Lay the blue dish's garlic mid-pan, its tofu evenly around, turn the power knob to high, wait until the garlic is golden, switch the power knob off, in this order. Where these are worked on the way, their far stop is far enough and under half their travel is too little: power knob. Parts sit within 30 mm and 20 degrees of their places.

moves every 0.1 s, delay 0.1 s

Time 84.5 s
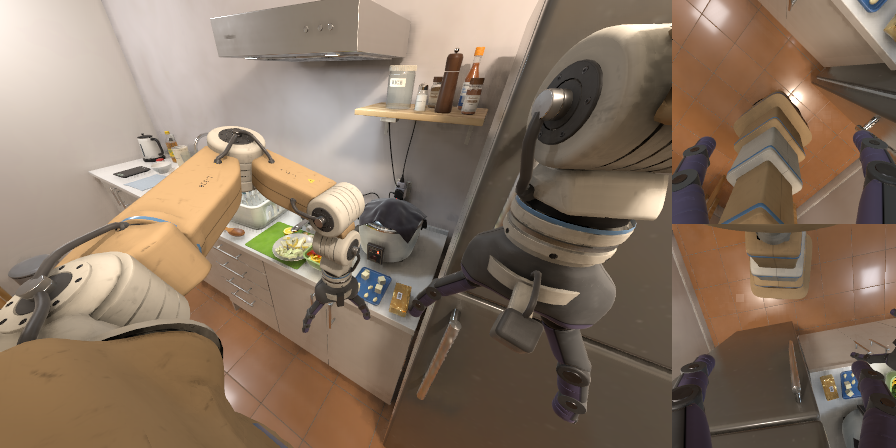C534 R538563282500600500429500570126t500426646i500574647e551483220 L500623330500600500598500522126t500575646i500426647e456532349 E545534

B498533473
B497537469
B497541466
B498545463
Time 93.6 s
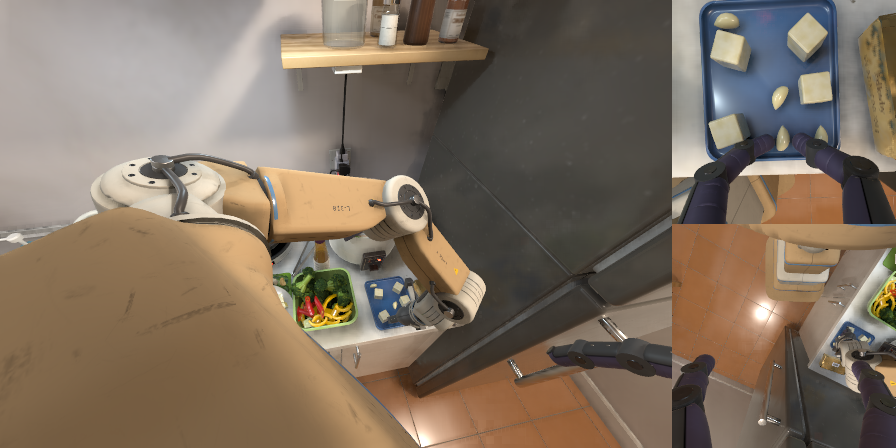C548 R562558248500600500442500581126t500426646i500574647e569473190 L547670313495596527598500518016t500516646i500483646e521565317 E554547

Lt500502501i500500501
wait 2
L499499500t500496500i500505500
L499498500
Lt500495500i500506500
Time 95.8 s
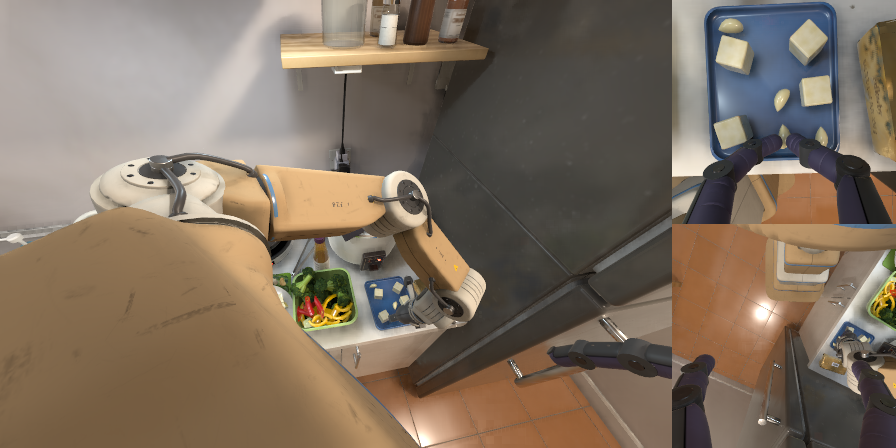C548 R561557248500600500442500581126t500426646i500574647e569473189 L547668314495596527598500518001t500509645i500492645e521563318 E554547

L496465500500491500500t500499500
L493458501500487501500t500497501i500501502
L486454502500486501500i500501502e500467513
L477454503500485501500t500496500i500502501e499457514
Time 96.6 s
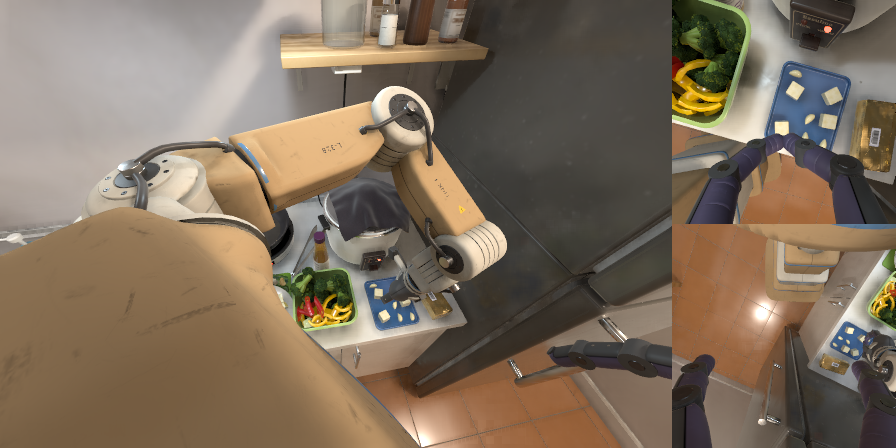C548 R561557248500600500442500581126t500426646i500574647e569473189 L534638316488596524587499549000t500506646i500494647e518537331 E554547

Li500506498
hold
Lt500497498i500505498
hold
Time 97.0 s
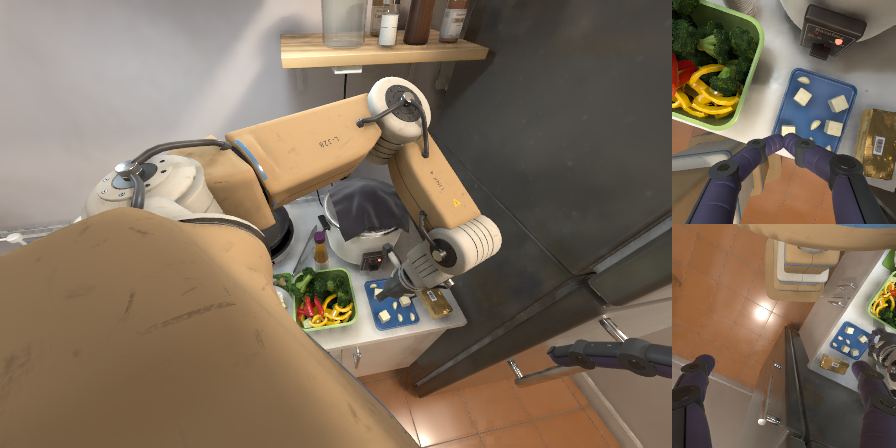C548 R562557248500600500442500581126t500426646i500574647e569473189 L532637316486596523586500551000t500506646i500493647e517536332 E554547

L501497499500501500500t500498499i500504498
L506495498500503500500t500504499i500498499
L514497497500505500500t500509500i500491500
L521502495500508500500t500510500i500489500
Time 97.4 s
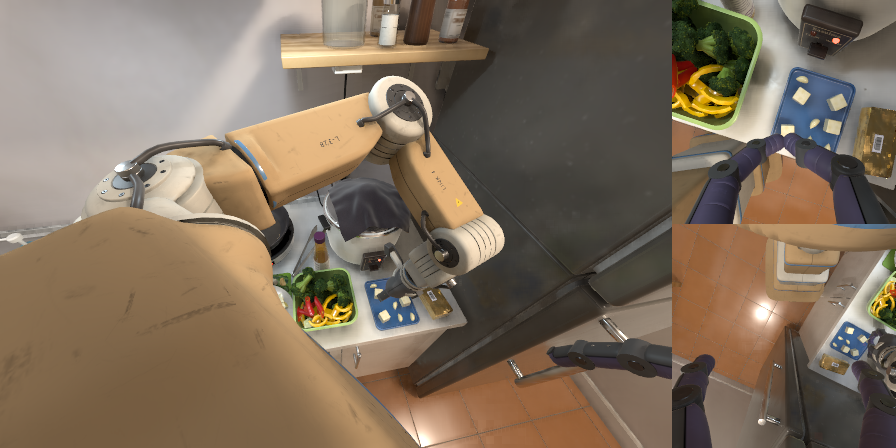C548 R561557247500600500442500581126t500426646i500574647e569473189 L533636316487596524587500549000t500508646i500493646e518535331 E554547

L524512495500509500500
L524524495501509500500
L520531496501509499500i500499500
L511531497500509499500
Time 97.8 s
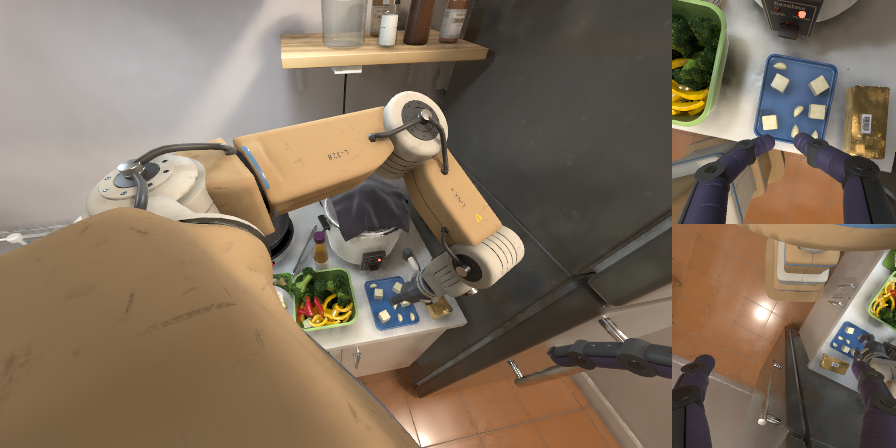C548 R561557248500600500442500581126t500426646i500574647e569473189 L543642315489596525592501538018t500517646i500483646e522540324 E554547

L504527498500508499500e501524493
L501522499500507499500e497522499
L499514500500504499500t500499500
L499505499500502499500
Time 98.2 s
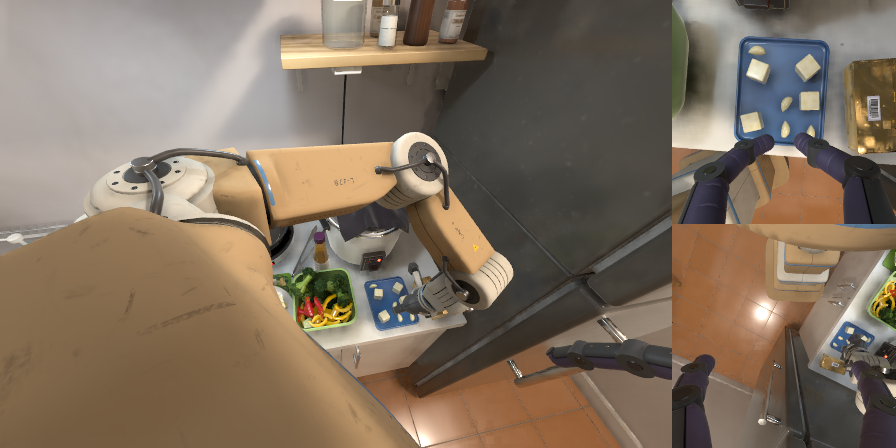C548 R561558247500600500442500581126t500426646i500574647e569473189 L547654314492596526596501527018t500518646i500483646e523550320 E554547

hold
hold
hold
L499507500
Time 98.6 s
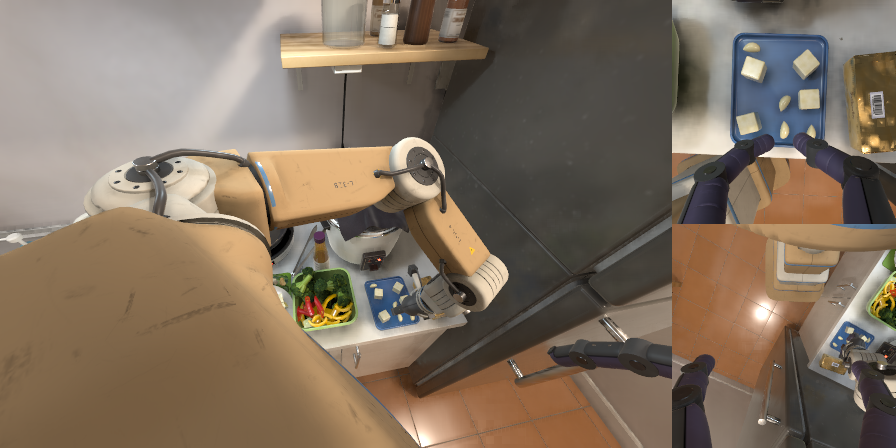C548 R561557248500600500442500581126t500426646i500574647e569473189 L547656314493596526597500525017t500517646i500483646e523551320 E554547

L499515500500499500500e497519497
L499521499e496524495
L498523499e496524494
L499520499e495522494
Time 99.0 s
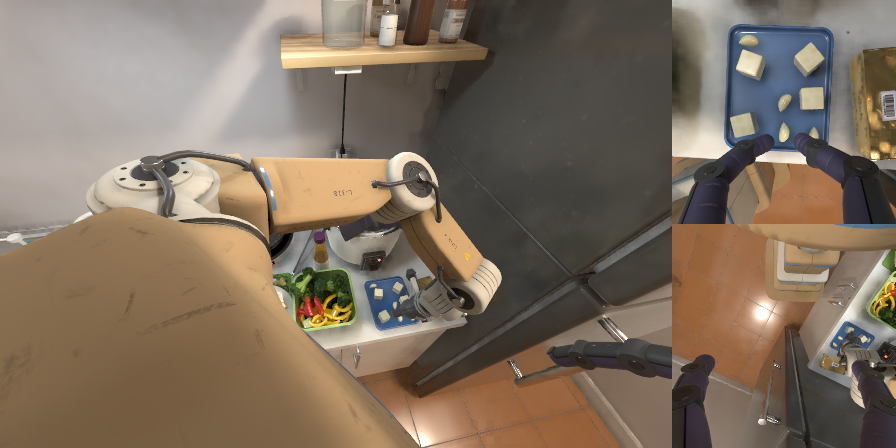C548 R561557248500600500442500581126t500426646i500574647e569473189 L547662314492596526596501526017t500517646i500483646e522558319 E554547

L499516499
L499511500
L499507500
L499503499
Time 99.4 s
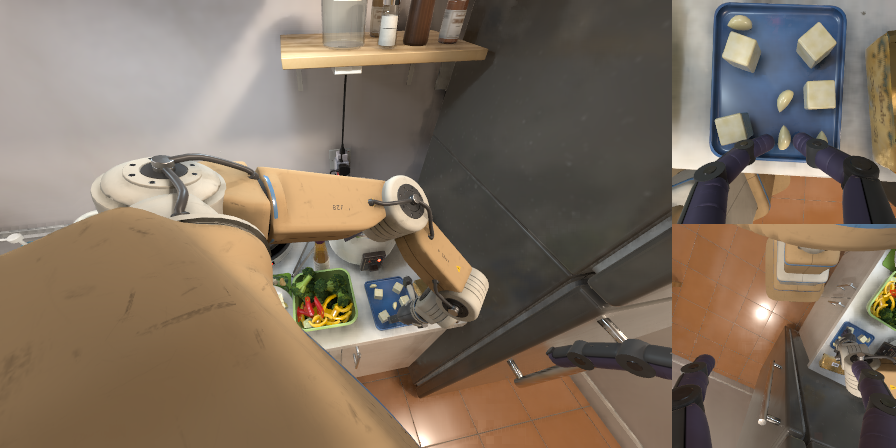C548 R561558247500600500442500581126t500426646i500574647e569473189 L547670314492596526597501526017t500517646i500483646e521565317 E554547

hold
Lt500501501
L498500499500499500500
hold
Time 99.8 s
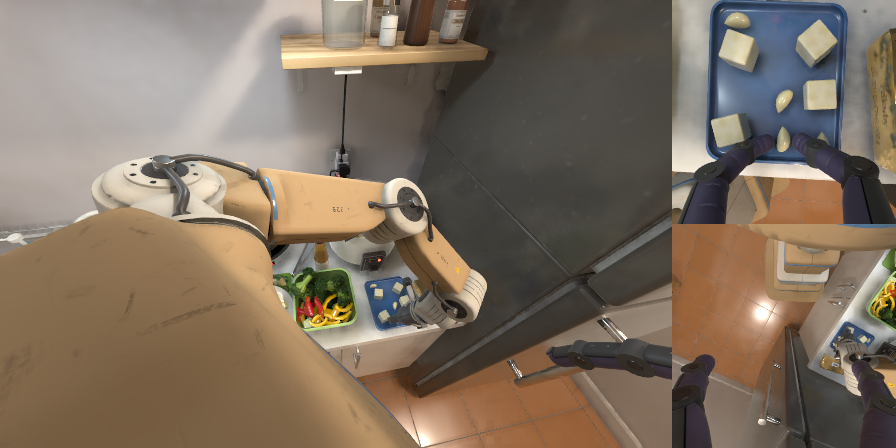C548 R562558248500600500442500581126t500426646i500574647e569473190 L547671314493596527597500526016t500516646i500483646e521566316 E554547

Lt500502501
Lt500496500i500504500
hold
Lt500495500i500504500
Lt500495500i500504500
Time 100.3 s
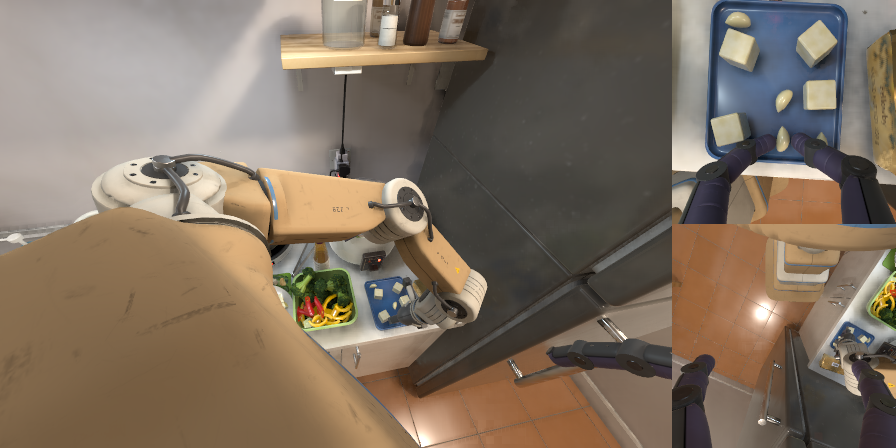C548 R562558248500600500442500581126t500426646i500574647e569473190 L547671314493596527596500527012t500514646i500486646e521566316 E554547

Li500504500
Lt500499499i500502499
Lt500496498i500506497
Lt500495498i500507497
